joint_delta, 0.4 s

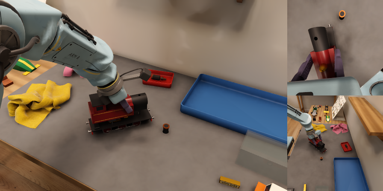R joints 43 18 47 118 -64 49 -112, 518 -84 92, 31 -30 -90, -68 -73 1, 55. Torso joints 356. Base. Camera 56 -373 563, 70 36 -62, 47 -88 2

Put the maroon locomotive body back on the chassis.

R491509491508485489523490 B500500500
